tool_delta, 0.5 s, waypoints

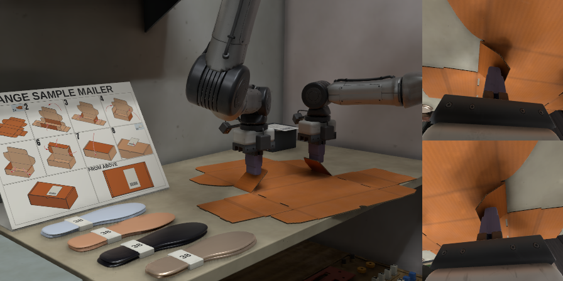R 286 340 1459, 0 100 0, 83 0 55, 0. L 105 341 1338, 0 100 0, 83 0 55, 0. Base. Camera 1193, 0 20 98, 100 1 0

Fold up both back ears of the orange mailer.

R499487521500500500500 L500514521500500500501 B500500500
